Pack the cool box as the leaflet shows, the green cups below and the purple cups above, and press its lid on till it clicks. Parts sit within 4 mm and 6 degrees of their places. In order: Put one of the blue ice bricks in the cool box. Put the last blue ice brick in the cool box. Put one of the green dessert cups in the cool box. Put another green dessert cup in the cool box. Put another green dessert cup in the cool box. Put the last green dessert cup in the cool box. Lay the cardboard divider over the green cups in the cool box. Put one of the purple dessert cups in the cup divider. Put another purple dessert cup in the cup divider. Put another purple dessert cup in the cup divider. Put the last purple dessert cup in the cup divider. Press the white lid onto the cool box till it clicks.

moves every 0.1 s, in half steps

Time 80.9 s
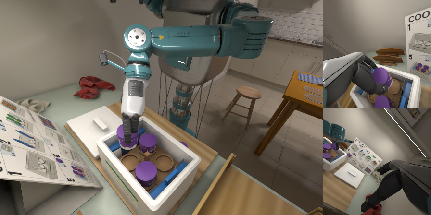C535 R468499423500600500425500434096t515488623i521606624m504606625e441465495 L482569321487599498480499598035t515488624i515421625m507455563e556513357

hold
hold
hold
L497514499
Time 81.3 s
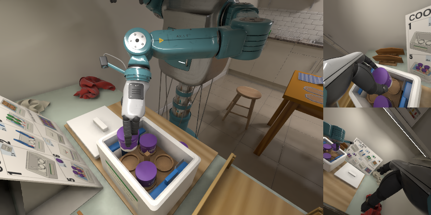C535 R468499423500600500425500434096t515488623i521606624m504606625e441465495 L482570321486599497480500598035t515488624i515421625m507455563e556514357

L497530497
L497556497
L499574498
L500574500
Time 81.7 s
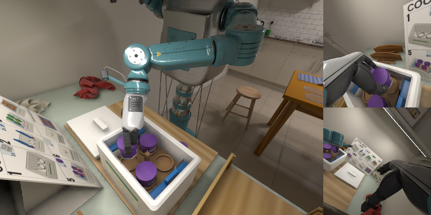C535 R468499423500600500425500434096t515488623i521606624m504606625e441465495 L482581320487599497480500598035t515488624i515421625m507455563e554519358

L500558500e490522507
L500540500
L500526500
hold
